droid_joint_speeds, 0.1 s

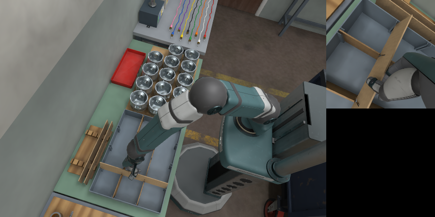R joints -32 52 103 22 44, 444 281 91, -55 15 -82, 81 -15 -57, 0, tips 37 54 118, 20 43 118, 5 43 114. Torso joints 766. Base. Camera 390 491 1069, 3 -51 -86, -96 -27 12

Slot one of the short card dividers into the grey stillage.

[-0.02, 0.07, -0.07, 0.00, 0.02, 1.00, 0.000, 0.000, 0.000, 0.000, 0.000, 0.000, 0.000, 0.000, 0.000, -0.001, 0.000, 0.000, -0.01]
